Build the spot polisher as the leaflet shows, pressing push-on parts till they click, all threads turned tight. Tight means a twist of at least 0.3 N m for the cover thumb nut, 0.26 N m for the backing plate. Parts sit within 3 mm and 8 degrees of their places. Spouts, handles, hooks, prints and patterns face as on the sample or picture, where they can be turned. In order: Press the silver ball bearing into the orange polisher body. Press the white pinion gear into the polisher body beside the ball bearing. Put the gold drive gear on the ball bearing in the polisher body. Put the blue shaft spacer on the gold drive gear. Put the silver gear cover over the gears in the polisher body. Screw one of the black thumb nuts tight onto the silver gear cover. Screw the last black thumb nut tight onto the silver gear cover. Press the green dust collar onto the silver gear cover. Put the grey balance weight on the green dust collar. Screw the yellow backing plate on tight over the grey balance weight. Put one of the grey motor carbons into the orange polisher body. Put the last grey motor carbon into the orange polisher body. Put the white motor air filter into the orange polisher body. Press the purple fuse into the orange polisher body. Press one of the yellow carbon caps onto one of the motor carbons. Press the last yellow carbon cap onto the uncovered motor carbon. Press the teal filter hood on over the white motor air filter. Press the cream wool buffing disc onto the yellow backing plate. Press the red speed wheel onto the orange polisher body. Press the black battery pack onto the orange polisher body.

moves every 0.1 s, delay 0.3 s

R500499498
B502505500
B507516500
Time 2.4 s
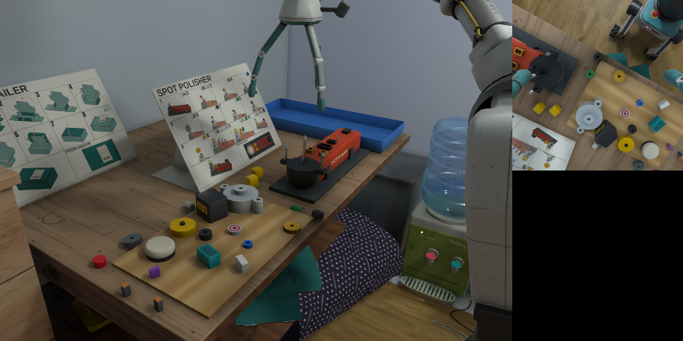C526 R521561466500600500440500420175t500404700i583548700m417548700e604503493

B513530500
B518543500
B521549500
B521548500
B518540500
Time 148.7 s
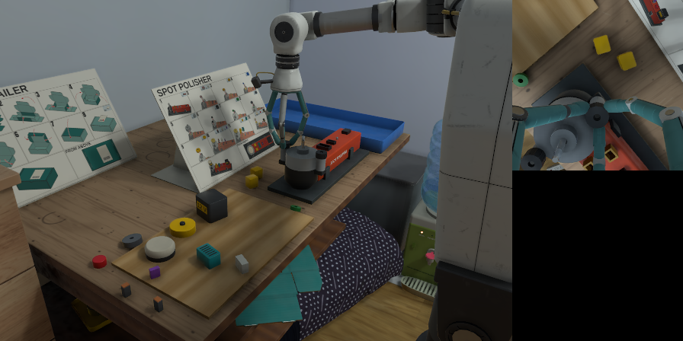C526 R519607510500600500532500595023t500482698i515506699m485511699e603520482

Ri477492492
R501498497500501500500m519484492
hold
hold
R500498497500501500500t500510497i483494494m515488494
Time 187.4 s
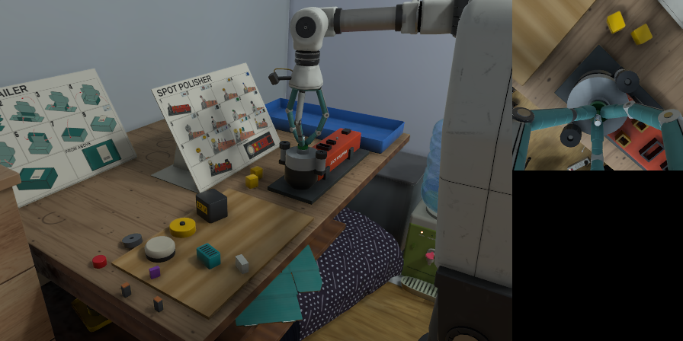C526 R530603502500600500537500593008t500491697i508507697m490505696e616522480

R450498466500509499500t500484502i513506501m488507502
R446510462499510498500t500481502i516508502m485509502
R445515462499511499500m489507502
R445517461499513499500t500494501i506503501m494504501
R445517462500514499500
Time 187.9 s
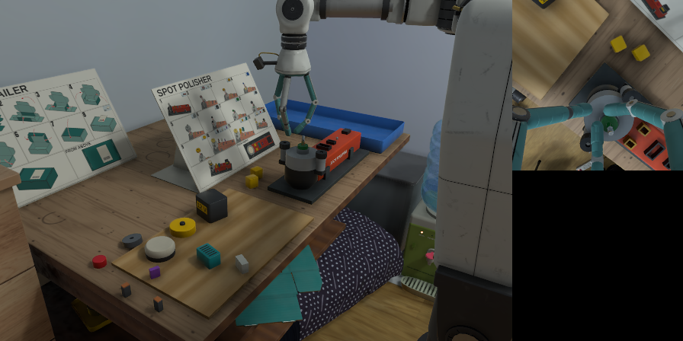C526 R519593495501600500543500590023t500482698i515510698m485508697e606519482

R445517462499514498500t500499500i502500500e441507496
R444517462499514498500
R445517462500515498500m499500500
R445517462500515499500
R445517462500515499500
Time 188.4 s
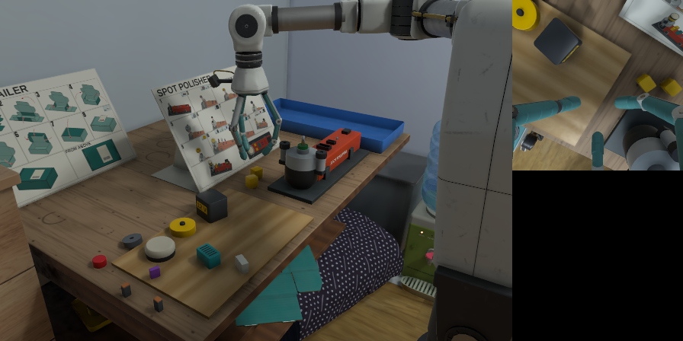C526 R494601479504600498560500580048t500469699i526515699m474515699e580522483

R445517462500515499500
R445517462500515498500
R445517462500514498500
R445517462500513499500
R445517462501512499500
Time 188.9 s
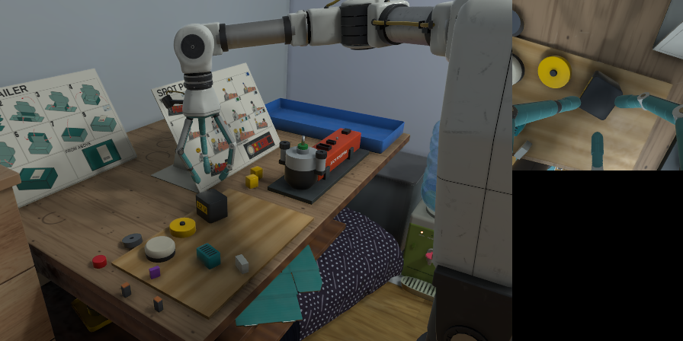C526 R467610461507600495578498563049t500469699i527515699m473515699e547527474

R446517462501511499500
R446517463501510499500
R454520468501508500500
R468524477501506500500
R482522487
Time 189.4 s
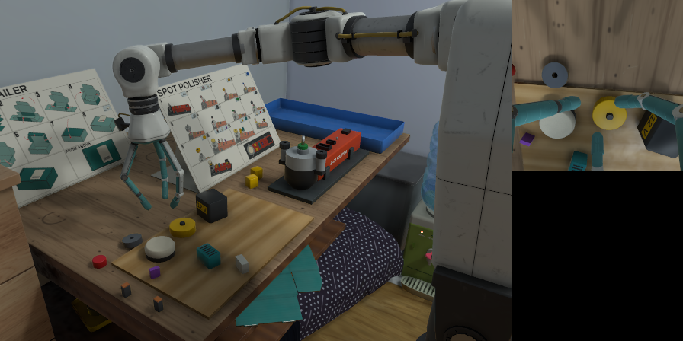C526 R445617447509599494588495548049t500469699i527515699m473515699e526532459

hold
hold
hold
R501499499
hold
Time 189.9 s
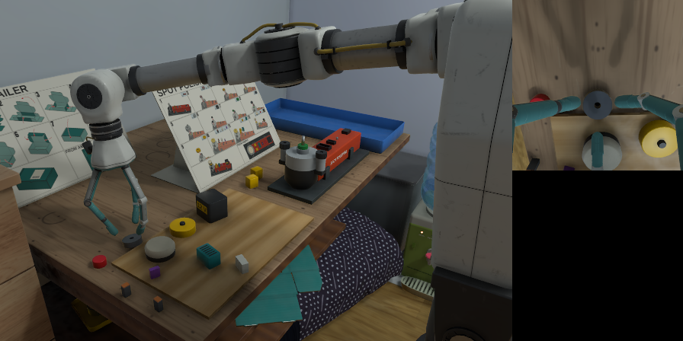C526 R431627437510599493591494541049t500469699i527515699m473515699e512537443

hold
R501506498500501500500
R502513498
R503517498
R502515498t500502500i498499500m502499500
R502510498t500504500i496498500m504498500
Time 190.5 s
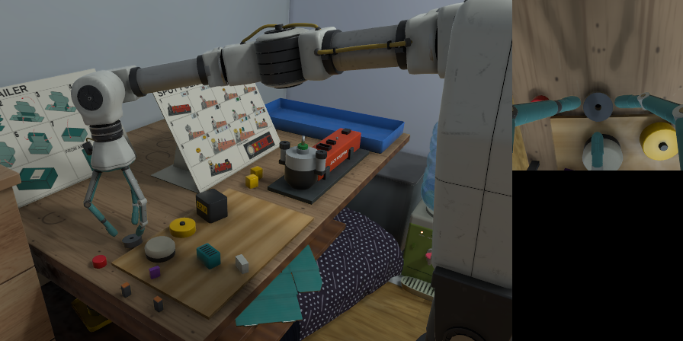C526 R431627438509599494591494540049t500469699i527515699m473515699e512538443

Rt500504500i496498500
Rt500504500i496498500m504498500
Rt500504500i496498500m504498500
Rt500499500i500501500m500501500
Rt500504499i494496498m506497498
